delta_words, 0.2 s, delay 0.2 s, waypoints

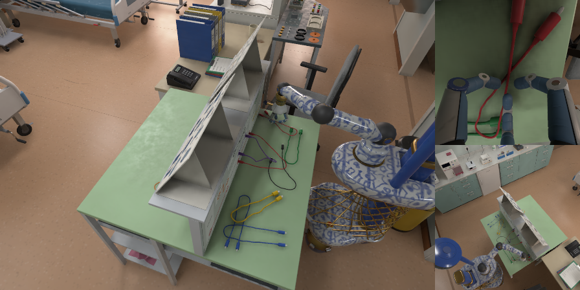R 365 1173 1223, 0 100 0, 86 -1 51, 25, tips 0 -21 133, 18 10 133, -18 11 133. Base. Camera 1185, 0 75 66, 100 0 0

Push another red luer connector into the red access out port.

R left 2 down 7 near 1 cw 4 open 1t500500500i500500500m501499500 B500499500
